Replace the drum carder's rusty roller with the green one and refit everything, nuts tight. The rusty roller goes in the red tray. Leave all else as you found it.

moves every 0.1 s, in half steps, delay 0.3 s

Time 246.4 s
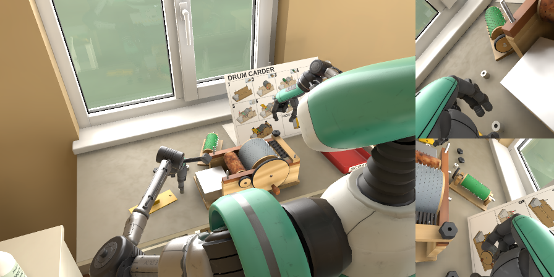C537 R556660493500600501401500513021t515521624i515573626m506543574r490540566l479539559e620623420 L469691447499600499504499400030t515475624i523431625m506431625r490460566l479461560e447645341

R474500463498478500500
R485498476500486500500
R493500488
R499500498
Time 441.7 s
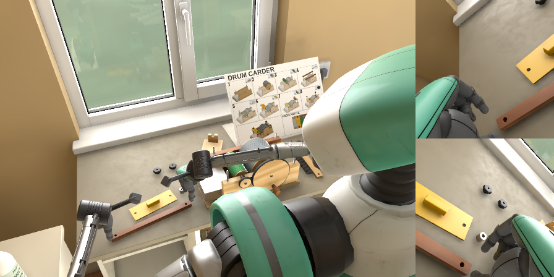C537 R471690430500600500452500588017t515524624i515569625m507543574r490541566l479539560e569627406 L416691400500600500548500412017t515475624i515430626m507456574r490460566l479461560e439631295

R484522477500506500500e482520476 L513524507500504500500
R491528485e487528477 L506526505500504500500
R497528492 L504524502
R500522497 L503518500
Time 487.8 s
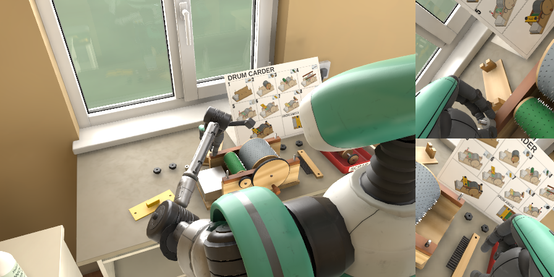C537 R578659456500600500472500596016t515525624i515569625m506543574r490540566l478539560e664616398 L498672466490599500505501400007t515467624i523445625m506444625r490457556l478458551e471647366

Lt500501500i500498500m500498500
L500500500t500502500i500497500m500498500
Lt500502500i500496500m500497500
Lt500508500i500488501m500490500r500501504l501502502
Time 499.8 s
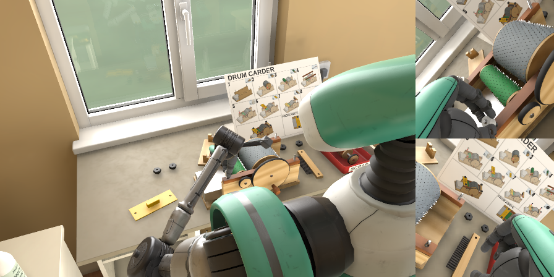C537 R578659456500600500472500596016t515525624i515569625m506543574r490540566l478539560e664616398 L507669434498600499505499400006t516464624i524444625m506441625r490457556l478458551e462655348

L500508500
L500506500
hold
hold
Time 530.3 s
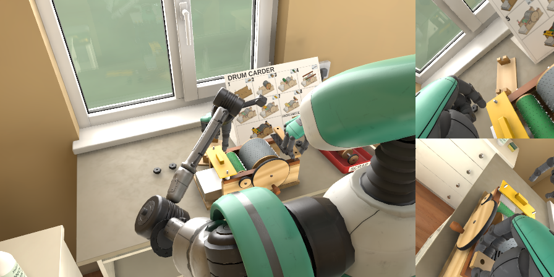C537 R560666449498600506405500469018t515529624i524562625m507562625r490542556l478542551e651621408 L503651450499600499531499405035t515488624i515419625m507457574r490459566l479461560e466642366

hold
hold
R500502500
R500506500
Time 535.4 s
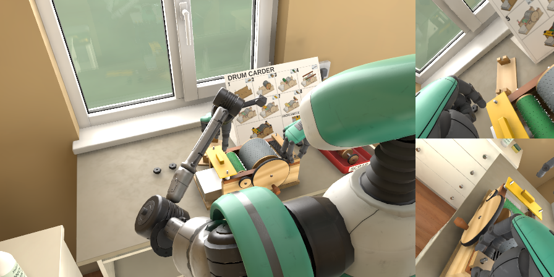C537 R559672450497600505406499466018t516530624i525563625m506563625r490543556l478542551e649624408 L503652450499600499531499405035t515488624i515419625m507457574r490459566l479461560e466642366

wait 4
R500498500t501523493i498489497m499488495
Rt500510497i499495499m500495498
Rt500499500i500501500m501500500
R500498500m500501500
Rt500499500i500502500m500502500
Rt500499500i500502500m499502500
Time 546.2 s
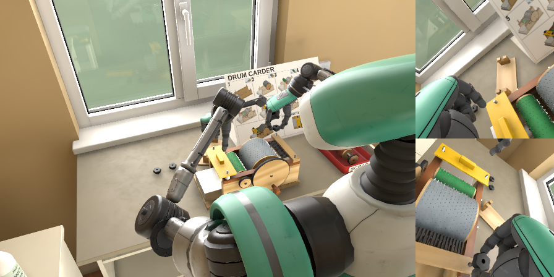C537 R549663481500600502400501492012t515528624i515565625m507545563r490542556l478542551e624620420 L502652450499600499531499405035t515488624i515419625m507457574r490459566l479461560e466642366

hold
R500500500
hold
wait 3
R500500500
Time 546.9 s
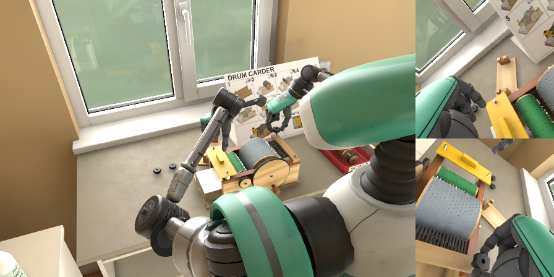C537 R549664481500600502400500492012t515528624i515565625m507545563r490542556l478542551e625621420 L503652450499600499531499405035t515488624i515419625m507457574r490459566l479461560e466642366

R500502500t503511498r500501499
hold
R500502498
hold
Rt500511497
R500500500
R500502500
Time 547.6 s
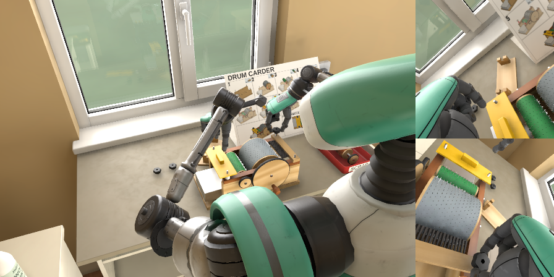C537 R549665481500600502400500492012t517528624i515565625m507545563r490543556l478542550e625621419 L503652450499600499531499405035t515488624i515419625m507457574r490459566l479461560e466642366

hold
R500502500
hold
R500502500
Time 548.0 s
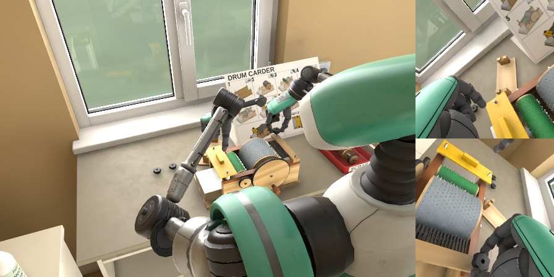C537 R549665481500600502400500492012t516528624i515565625m507545563r490543555l478542550e625621419 L503652450499600499531499405035t515488624i515419625m507457574r490459566l479461560e466642366

hold
R500502500
hold
R500502498
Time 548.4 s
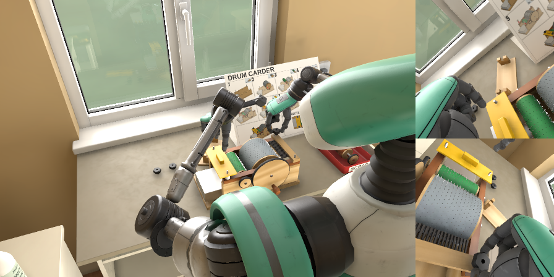C537 R549666481500600502400500492012t516528624i515565625m507545563r490543555l478542550e624621419 L503652450499600499531499405035t515488624i515419625m507457574r490459566l479461560e466642366

Rt499511497i502489497
R500502500
hold
hold
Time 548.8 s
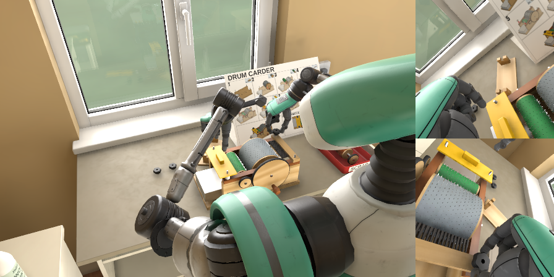C537 R549666481500600502400500492012t516528624i515565625m507545563r490543555l478542550e625621419 L502652450499600499531499405035t515488624i515419625m507457574r490459566l479461560e466642366

R500500500
hold
hold
R500500498
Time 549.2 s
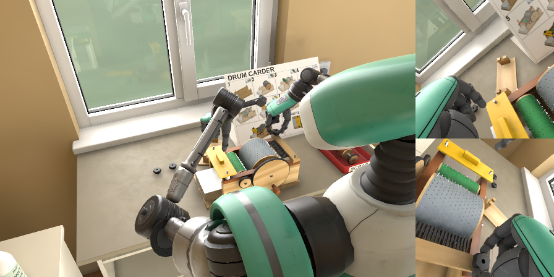C537 R549666481500600502400500492012t514528624i515565625m507545563r490543555l478542550e624622419 L503652450499600499531499405035t515488624i515419625m507457574r490459566l479461560e466642366

hold
R500500500t502511497
Rt501504499i501496499m500500501r500500501l500500501
Rt500496500i500504500m500500502r500499502
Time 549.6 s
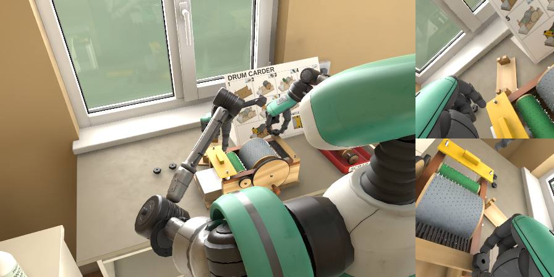C537 R549667481500600502400500492012t514528624i515565625m507545563r490543555l478542550e625622419 L503652450499600499531499405035t515488624i515419625m507457574r490459566l479461560e466642366

Rt498496500i502505500m500500503r500499502l500499502
Rt493498500i507502500m500500503r500499502l501499502
Rt487503500i513497500r500500502
Rt485507500i514493500m500500502r500500502l501500502
Rt490508500i509492500
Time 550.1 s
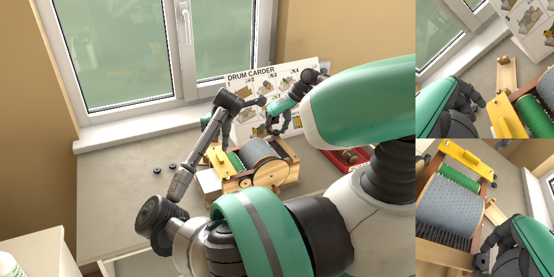C537 R549667481500600502400500492018t512524624i519569625m507545566r490542558l478541552e624622419 L503652450499600499531499405035t515488624i515419625m507457574r490459566l479461560e466642366

Rt498509500i501492499r500500501
Rt505510499i495490498m500500501
Rt509510499i494490497r500500501
Rt509506500i495494499m500500501
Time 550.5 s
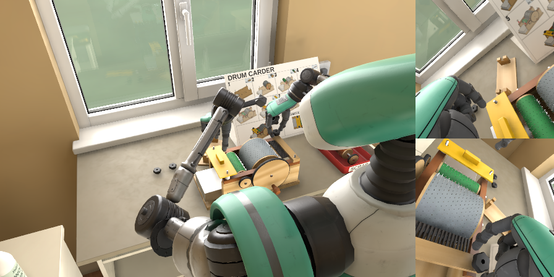C537 R549667481500600502400500492007t497531624i532562625m507545568r490542560l479541554e624622419 L503652450499600499531499405035t515488624i515419625m507457574r490459566l479461560e466642366

Rt509505500l500500501
Rt510505500i495495498
Rt511506499i495495497m500500501
Rt512506498i494495497
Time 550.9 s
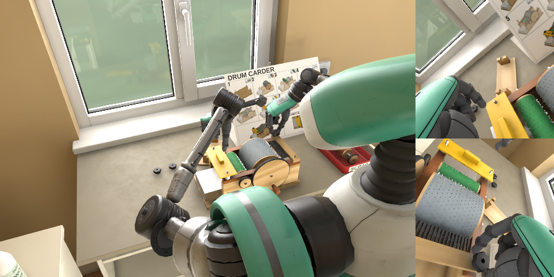C537 R549667481500600502400500492003t500533624i528558625m507545569r490542561l479541554e624622419 L503652450499600499530499405035t515488624i515419625m507457574r490459566l479461560e466642366

Rt512507497i493495497
Rt512508497i493494497
Rt511510497i494493497
Ri497492498
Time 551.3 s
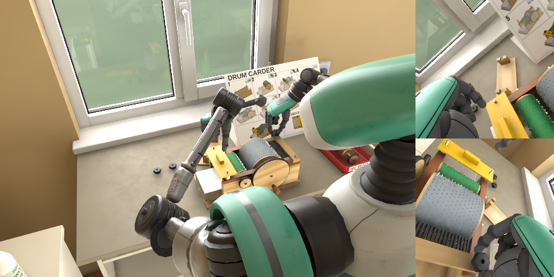C537 R549667481500600502400500492009t505529625i523562625m506545570r490542561l478541555e624622419 L502652450499600499531499405035t515488624i515419625m507457574r490459566l479461560e466642366

Rt504500500i498502500
Rt503497500i499504500r500500501
Rt501496500i499505500
Rt496497500i504503500
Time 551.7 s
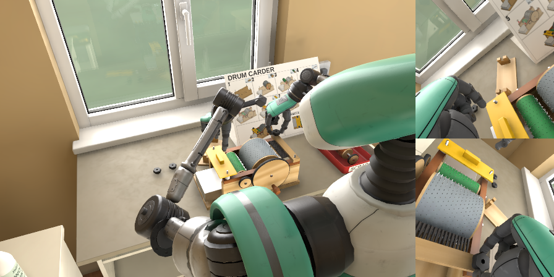C537 R549667481500600502400500492012t514527624i515565625m507545570r490542561l478541555e624622419 L503652450499600499531499405035t515488624i515419625m507457574r490459566l479461560e466642366

Rt488501500i511499500
Rt484506500i515494500
Rt486509500i513492500
Rt494509500i505492500
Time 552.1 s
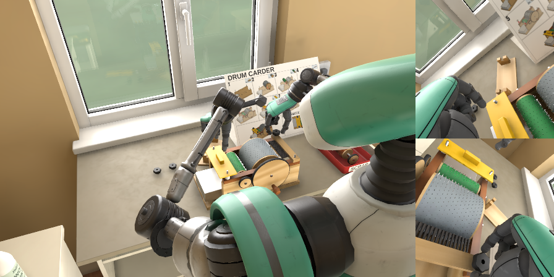C537 R549667481500600502400500492019t513523624i517569625m507545570r490542562l478541555e624622419 L502652450499600499531499405035t515488624i515419625m507457574r490459566l479461560e466642366

Rt503510499i498491498
Rt508511499i494489498
Rt510507500i495493498
hold
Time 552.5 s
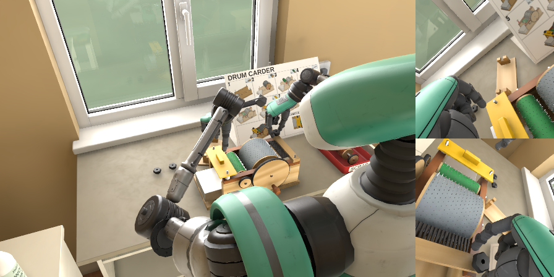C537 R549667481500600502400500492005t497532625i531561625m507545570r490542562l478541555e624622419 L503652450499600499531499405035t515488624i515419625m507457574r490459566l479461560e466642366

Rt510505500i495495498
Rt510506499i494495498
Rt511506498i493495497
Rt512507497i493495497
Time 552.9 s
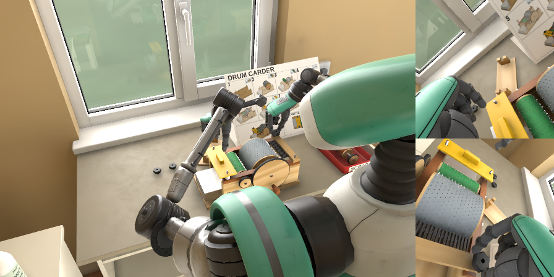C537 R549667481500600502400500492003t500533625i528558625m507545570r490542562l478541555e624622419 L503652450499600499530499405035t515488624i515419625m507457574r490459566l479461560e466642366

Rt512508497i494494497
Rt512509497i495493497
Ri497492498
Rt505500500i497501500
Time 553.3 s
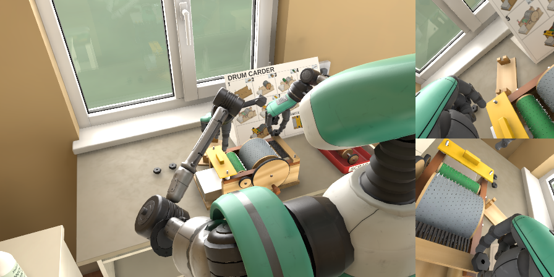C537 R549667481500600502400500492011t508528624i520563625m507545570r490542562l478541555e624622419 L502652450499600499531499405035t515488624i515419625m507457574r490459566l479461560e466642366

Rt503498500i498503500
Rt502496500i499505500
Rt498497500i501504500
Rt491499500i508501500
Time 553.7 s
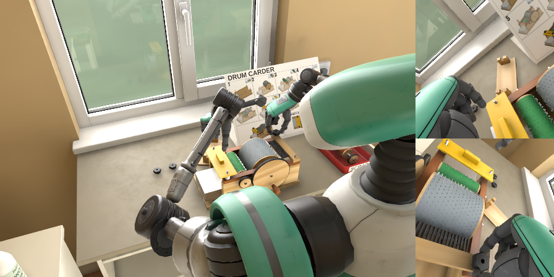C537 R549667481500600502400500492014t514526624i515566625m507545570r490542562l478541555e624622419 L503652450499600499531499405035t515488624i515419625m507457574r490459566l479461560e466642366

Rt485504500i514496500
Rt484508500i515492500
Rt491509500i509492500
Rt500510499i501491499
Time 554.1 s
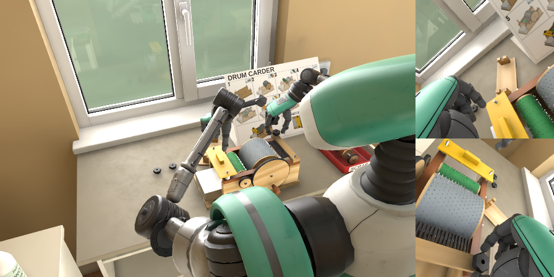C537 R549667481500600502400500492018t509523625i520569625m507545570r490542562l478541555e624622419 L503652450499600499531499405035t515488624i515419625m507457574r490459566l479461560e466642366

Rt507511499i495490498
Rt509510499i494490497
Rt509506500i495494498
Rt509505500i495495498
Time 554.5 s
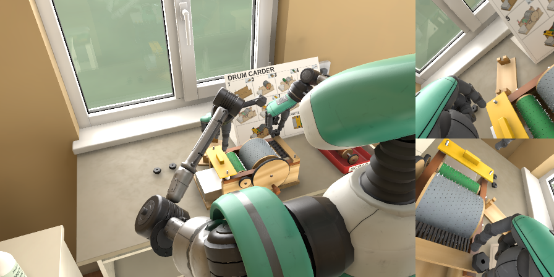C537 R549667481500600502400500492003t498533625i531558625m507545570r490542562l478541555e624622419 L503652450499600499531499405035t515488624i515419625m507457574r490459566l479461560e466642366

Rt510505499i494495498
Rt511506498i494496497
Rt512507498i494495497
Rt512508497i493494497
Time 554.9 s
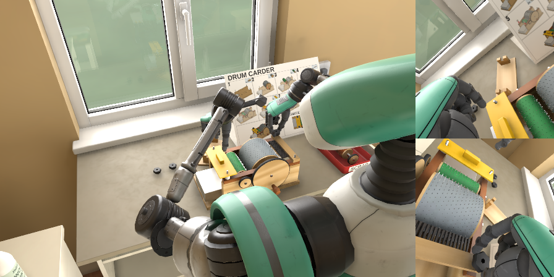C537 R549667481500600502400500492004t501532625i527559625m507545570r490542562l478541555e624622419 L503652450499600499531499405035t515488624i515419625m507457574r490459566l479461560e466642366

Rt512509498i494493498
Rt510510497i495492498
Rt508511497
Rt503499500i498502500
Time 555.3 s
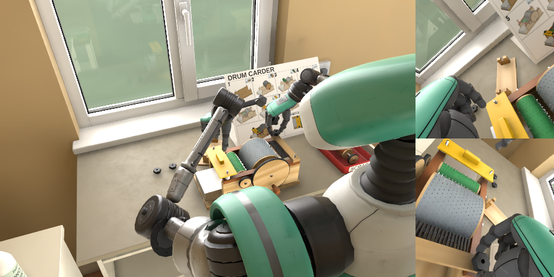C537 R549667481500600502400500492011t509528624i520563625m507545570r490542562l478541555e624622419 L503652450499600499531499405035t515488624i515419625m507457574r490459566l479461560e466642366

Rt502496500i499505500
Rt500496500
Rt494498500i505503500
Rt487502500i512498500
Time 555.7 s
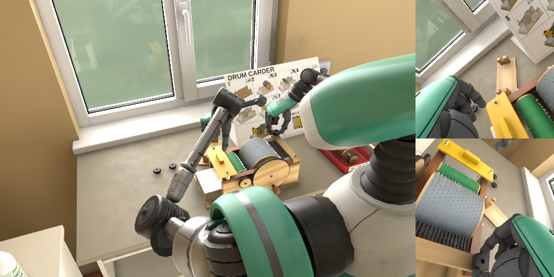C537 R549667481500600502400500492014t515526625i515566626m507545570r490542562l478541555e624622419 L503652450499600499531499405035t515488624i515419625m507457574r490459566l479461560e466642366

Rt484507500i516493500
Rt488509499i512491499
Rt496509499i504492499
Rt504510499i497491498
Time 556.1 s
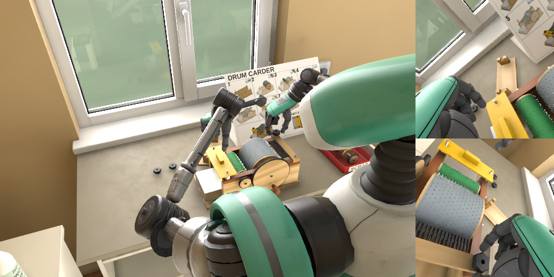C537 R549667481500600502400500492015t503526625i527567626m507545570r490542562l478541555e624622419 L503652450499600499531499405035t515488624i515419625m507457574r490459566l479461560e466642366

Rt508510500i494490498
Rt509507500i495493498
Rt509506500i495495498
Rt510505499i495495498
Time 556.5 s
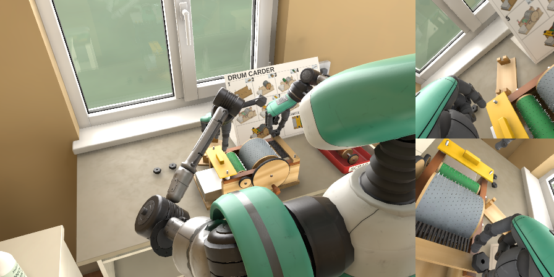C537 R549667481500600502400500492002t499534624i530557625m507545570r490542562l478541555e624622419 L503652450499600499530499405035t515488624i515419625m507457574r490459566l479461560e466642366

Rt510506499i494496498
Rt512506498i494495497
Rt512507498i493495497
Rt512508497i494494497
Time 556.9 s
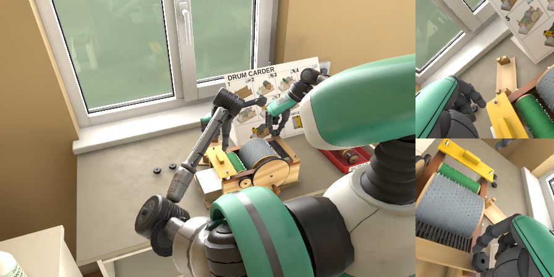C537 R549667481500600502400500492005t502531625i527559625m507545570r490542562l478541555e624622419 L503652450499600499531499405035t515488624i515419625m507457574r490459566l479461560e466642366

Rt511510498i495493498
Rt509511497i497492498
Rt504500499i497501500
Rt502497499i498504500
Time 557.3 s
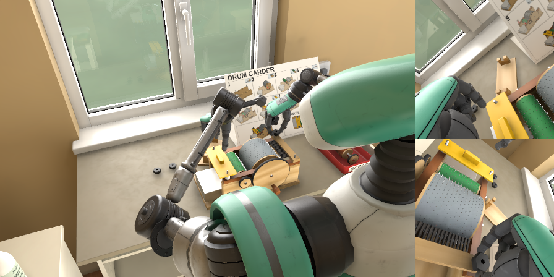C537 R549667481500600502400500492012t511527624i518564625m507545570r490542562l478541555e624622419 L502652450499600499531499405035t515488624i515419625m507457574r490459566l479461560e466642366

Rt502496500i499505500
Rt497497500i502503500
Rt490500500i509500500
Rt484505500i514495500
